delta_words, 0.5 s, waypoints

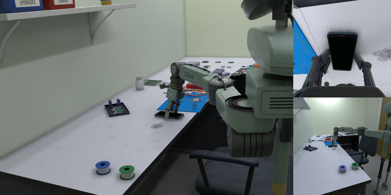R 86 564 1564, -21 96 18, -52 5 -85, 69. Camera 589, -2 29 96, 100 7 0

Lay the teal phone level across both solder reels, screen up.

R left 10 up 42 near 26 ccw 11 close 9
